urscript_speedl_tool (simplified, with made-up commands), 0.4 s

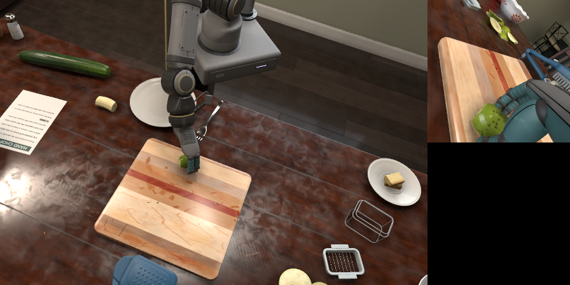R 17 743 459, 1 100 0, 26 0 -97, 36, tips 13 12 104, 18 62 105, 4 59 105. Camera 780, 9 81 58, 99 -11 0

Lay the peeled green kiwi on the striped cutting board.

speedl(in_tool([0.002, 0.000, -0.037, 0.01, -0.02, 0.13]), a=5)
rq_move(196)
set_thumb([0.000, 0.007, -0.003])
set_index([0.000, -0.003, -0.003])
set_middle([0.000, -0.003, 0.001])
